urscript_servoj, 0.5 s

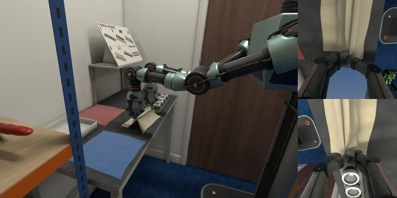R joints 46 -12 55 -8 -103 16, 623 -124 829, -4 1 -100, 99 -15 -4, 0, tips 0 -5 142, 12 5 144, -12 7 145. L joints 55 -16 38 -9 -94 6, 648 72 830, -1 -1 -100, -99 11 1, 0, tips 0 4 142, 12 -6 145, -12 -5 144. Torso joints 681. Base. Camera 342 802 1216, 28 -90 -34, -95 -31 3
servoj([0.8004, -0.2118, 0.9551, -0.1329, -1.7991, 0.2782]) # right
rq_move(255) # right
set_thumb([0.000, -0.005, 0.142]) # right
set_index([0.012, 0.005, 0.144]) # right
set_middle([-0.012, 0.007, 0.145]) # right
servoj([0.9554, -0.2817, 0.6569, -0.1521, -1.6341, 0.1130]) # left
rq_move(255) # left
set_thumb([0.000, 0.004, 0.142]) # left
set_index([0.012, -0.006, 0.145]) # left
set_middle([-0.012, -0.005, 0.144]) # left
set_torso([0.681])
set_base([0.000, 0.000, 0.0000])

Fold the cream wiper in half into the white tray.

servoj([0.9492, -0.2118, 0.8112, -0.0669, -1.9460, 0.3291]) # right
set_thumb([0.000, 0.016, 0.129]) # right
set_index([0.012, -0.011, 0.136]) # right
set_middle([-0.012, -0.011, 0.136]) # right
servoj([0.9401, -0.2732, 0.8302, -0.1372, -1.8128, 0.0532]) # left
set_thumb([0.000, -0.016, 0.129]) # left
set_index([0.012, 0.012, 0.135]) # left
set_middle([-0.012, 0.011, 0.136]) # left
